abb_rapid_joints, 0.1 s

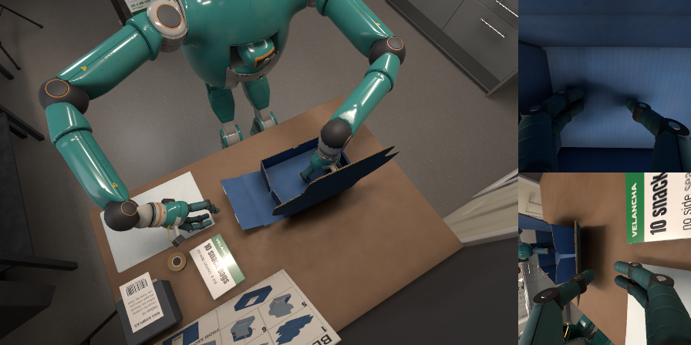R joints 87 87 -76 79 -33 63 -99, 556 -327 70, 13 70 -71, 9 -72 -69, 27, tips 0 -23 145, 12 21 146, -12 22 147. L joints 104 37 -72 79 -98 87 -28, 564 35 20, 5 1 -100, -4 -100 -1, 60, tips 0 39 145, 12 -38 146, -12 -38 147. Torso joints 399. Base. Camera 782 -291 808, -36 18 -92, 42 91 1
T_ROB_R: MoveAbsJ [86.8,87.3,-75.9,78.7,-33.4,63.2,-99.5], vmax, fine, tool0;
T_ROB_R: g_MoveTo 27.4;
T_ROB_R: Set_thumb [0.0,-22.9,145.3];
T_ROB_R: Set_index [11.5,21.3,146.1];
T_ROB_R: Set_middle [-11.5,22.0,146.7];
T_ROB_L: MoveAbsJ [103.8,36.8,-72.5,79.4,-98.1,87.1,-27.6], vmax, fine, tool0;
T_ROB_L: g_MoveTo 59.6;
T_ROB_L: Set_thumb [0.0,38.9,145.3];
T_ROB_L: Set_index [11.5,-37.9,146.4];
T_ROB_L: Set_middle [-11.5,-37.7,146.9];
Set_torso [398.6];
Set_base [0.0,0.0,0.0];

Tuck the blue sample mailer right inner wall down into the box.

T_ROB_R: MoveAbsJ [86.9,87.2,-75.9,78.5,-33.5,63.4,-99.4], vmax, fine, tool0;
T_ROB_R: g_MoveTo 28.0;
T_ROB_R: Set_index [11.5,21.4,146.0];
T_ROB_R: Set_middle [-11.5,22.5,147.4];
T_ROB_L: MoveAbsJ [102.6,37.4,-72.5,80.2,-98.6,85.4,-27.4], vmax, fine, tool0;
T_ROB_L: g_MoveTo 60.7;
T_ROB_L: Set_thumb [0.0,39.8,145.6];
T_ROB_L: Set_index [11.5,-37.7,146.3];
T_ROB_L: Set_middle [-11.5,-40.6,148.0];
Set_base [0.0,0.1,0.0];
